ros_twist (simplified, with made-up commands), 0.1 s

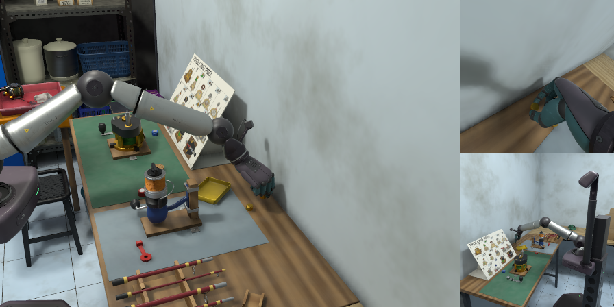R 813 98 28, 16 20 -97, 78 -62 0, 6, tips 15 31 124, 16 61 125, 7 44 66, -10 41 58, -21 40 52. Base. Camera 639 -1053 794, 5 88 -48, 100 -5 3

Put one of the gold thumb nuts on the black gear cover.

twist: {linear: {x: -0.159, y: 0.107, z: 0.102}, angular: {x: -0.01, y: 0.03, z: 0.68}}
gripper: {position: 0.000}
thumb: {thumb_x: 0.000, thumb_y: 0.000, thumb_z: 0.000}
index: {index_x: 0.000, index_y: 0.000, index_z: 0.000}
middle: {middle_x: 0.000, middle_y: 0.000, middle_z: 0.000}
ring: {ring_x: 0.000, ring_y: 0.000, ring_z: 0.000}
little: {little_x: 0.000, little_y: 0.000, little_z: 0.000}
cmd_vel: {linear: {x: 0.000, y: 0.000}, angular: {z: 0.00}}
